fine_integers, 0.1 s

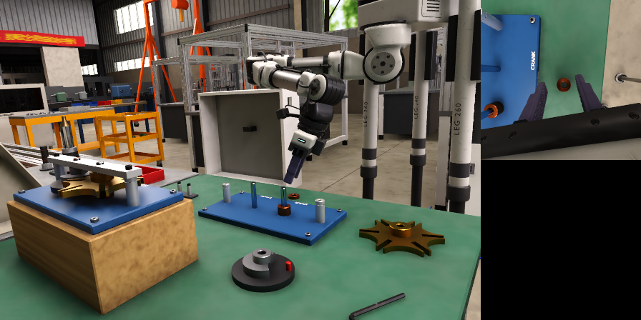R 584 15 859, 24 -31 -92, -79 -61 0, 46. Base. Camera 1079 691 1091, -45 -87 -22, -88 47 -7
58440,1547,85935,26220,-12870,5354,4572,0,0,0

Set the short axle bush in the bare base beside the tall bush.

58441,1546,83735,26234,-12855,5337,4572,-25,3,1
